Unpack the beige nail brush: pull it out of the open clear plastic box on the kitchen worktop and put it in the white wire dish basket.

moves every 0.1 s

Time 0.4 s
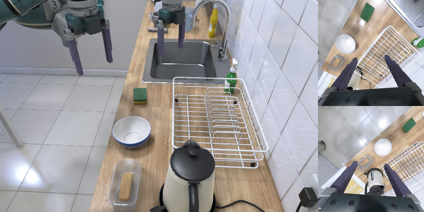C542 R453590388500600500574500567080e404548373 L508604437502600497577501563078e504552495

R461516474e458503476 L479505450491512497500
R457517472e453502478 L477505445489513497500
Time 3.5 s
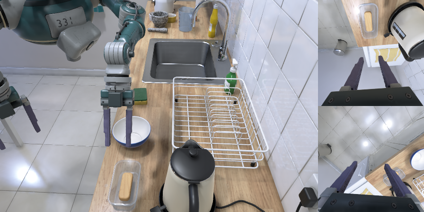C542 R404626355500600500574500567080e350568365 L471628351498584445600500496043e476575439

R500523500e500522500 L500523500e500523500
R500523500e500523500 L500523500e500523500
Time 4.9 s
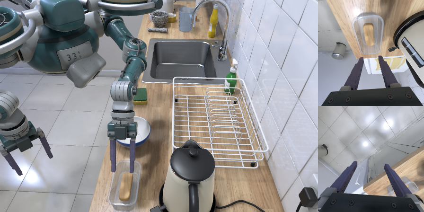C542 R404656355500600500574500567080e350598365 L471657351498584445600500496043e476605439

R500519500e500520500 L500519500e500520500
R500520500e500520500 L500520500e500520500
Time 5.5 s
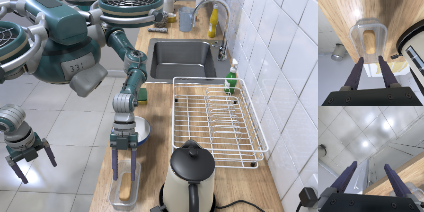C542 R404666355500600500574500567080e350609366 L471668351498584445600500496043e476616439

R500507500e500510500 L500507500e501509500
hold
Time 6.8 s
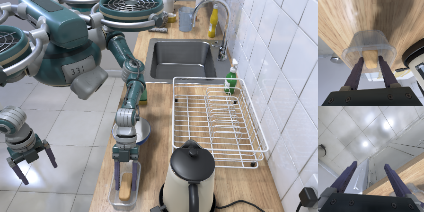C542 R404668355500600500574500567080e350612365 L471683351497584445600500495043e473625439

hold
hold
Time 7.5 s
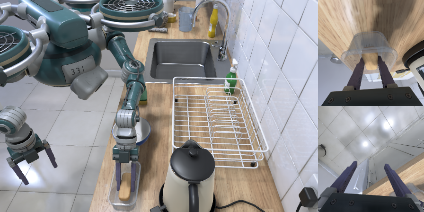C542 R404668355500600500574500567080e350612365 L471684351497584445600500495035e473626439

L500500500500500500490
L500500500500500500490
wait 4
L500488500
L500476500
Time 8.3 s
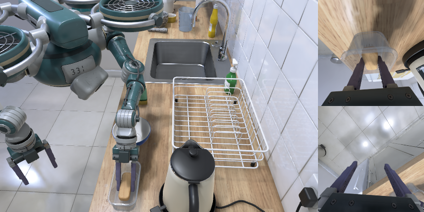C542 R404668355500600500574500567080e350612365 L470683351497584445600500495035e473625439

L501463500
L501457500
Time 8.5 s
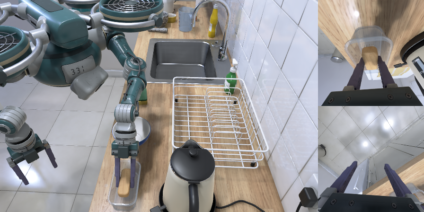C542 R404668355500600500574500567080e350612365 L471676351497584445600500495035e475622439

L501449501
L503445504
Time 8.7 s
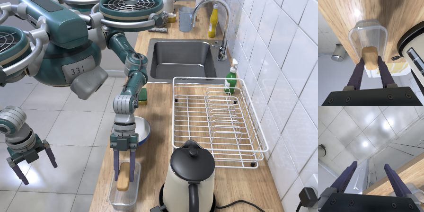C542 R404668355500600500574500567080e350612365 L471667351497584445600500495035e477618439

Re499500500 L509445511e515470508
L516451520e522472516
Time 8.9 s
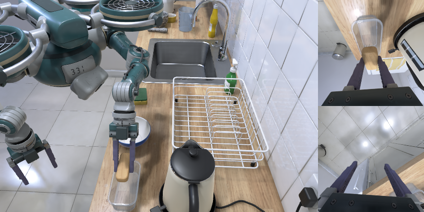C542 R404668355500600500574500567080e350612365 L472656353497584445600500495035e479612440

L525465532e531482526
L531480540
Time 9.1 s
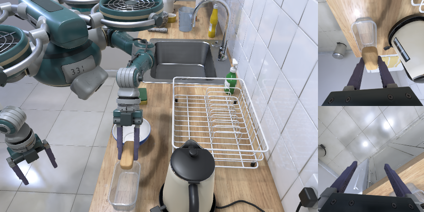C542 R404668355500600500574500567080e350612365 L475649356498584445600500495035e485608445

L536492544
L539498545
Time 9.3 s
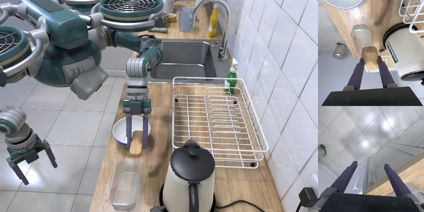C542 R404668355500600500574500567080e350612365 L483645366498583445600500495035e492608453

L541501544
L542502542
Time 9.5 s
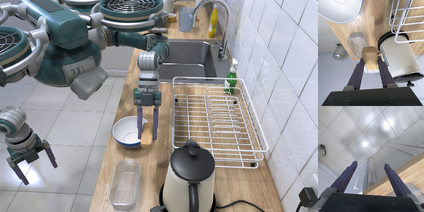C542 R404668355500600500574500567080e350612365 L489645373497583445600500495035e497609461

L545502540
L546501539
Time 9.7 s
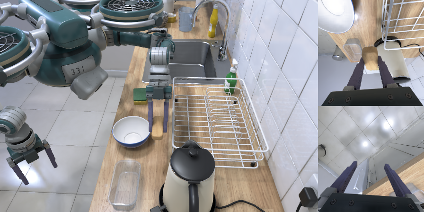C542 R404668355500600500574500567080e350612365 L499645382497584445600500495035e501611469

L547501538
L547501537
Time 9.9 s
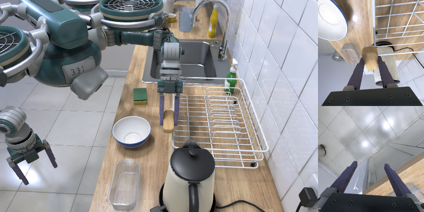C542 R404668355500600500574500567080e350612365 L508645390497584445600500495035e502611475

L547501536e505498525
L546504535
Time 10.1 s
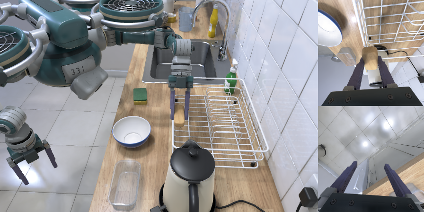C542 R404668355500600500574500567080e350612365 L515645395497584445600500495035e503611480

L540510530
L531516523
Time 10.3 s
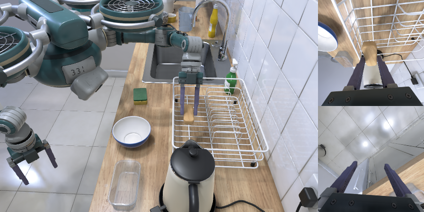C542 R404668355500600500574500567080e350612365 L524646402497584445600500495035e504612484

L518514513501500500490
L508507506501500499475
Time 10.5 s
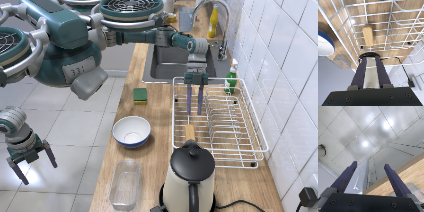C542 R404668355500600500574500567080e350612365 L530650406497584445600501495025e504613485

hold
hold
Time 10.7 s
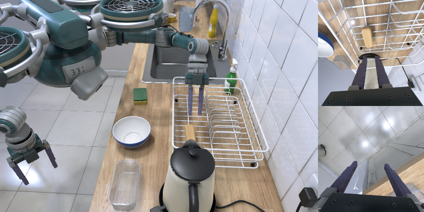C542 R404668355500600500574500567080e350612365 L530650407497584446600500495018e504613485

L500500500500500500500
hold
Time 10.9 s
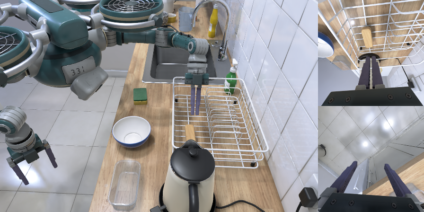C542 R404668355500600500574500567080e350612365 L530651407497584446600500495004e504613485

L500501499500500500540
L498508497502499500540
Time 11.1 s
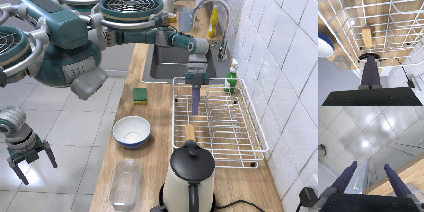C542 R404668355500600500574500567080e350612365 L530651407497584446600500495000e504613485

L496516495503499500540
L495523495504498500540
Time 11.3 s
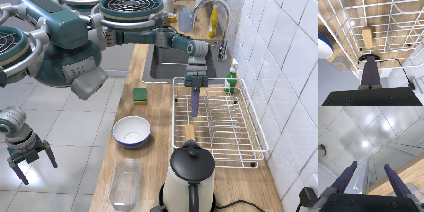C542 R404668355500600500574500567080e350612365 L530652406498585447600500495000e504614484

L496526495505498500540
L497526496505498500540
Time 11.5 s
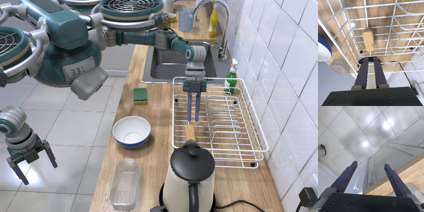C542 R404668355500600500574500567080e350612365 L529658405498587450600500497019e503615483

L498525498505499500500
L499523500504499500500
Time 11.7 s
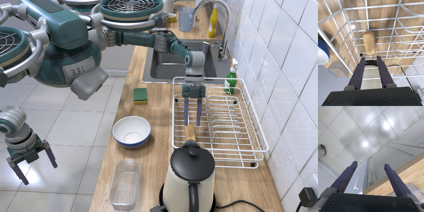C542 R404668355500600500574500567080e350612365 L528663404499588453600500498037e503617481

L499521500504498500500
L500518500503498499500
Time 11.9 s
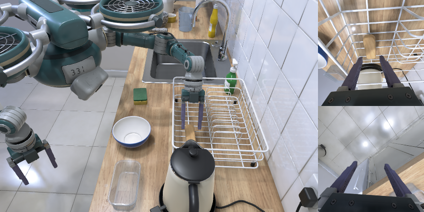C542 R404668355500600500574500567080e350612365 L528667404499589455600500499050e503618480

L500517500503499499500
L500518500
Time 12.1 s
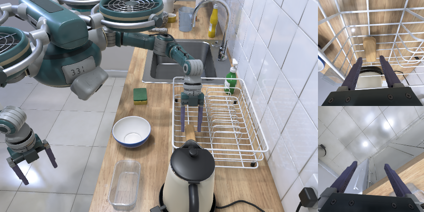C542 R404668355500600500574500567080e350612365 L528671404500590457600500499050e503619479

L500519500
L500519500
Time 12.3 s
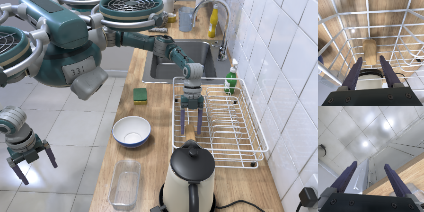C542 R404668355500600500574500567080e350612365 L528673404500591458600500500050e502621479

L500516500
L500510500
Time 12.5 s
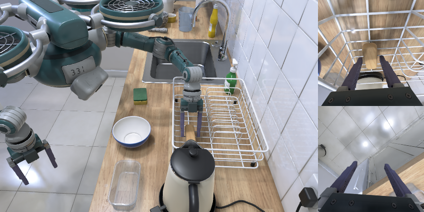C542 R404668355500600500574500567080e350612365 L528678404500591458600500499050e502622478

hold
hold
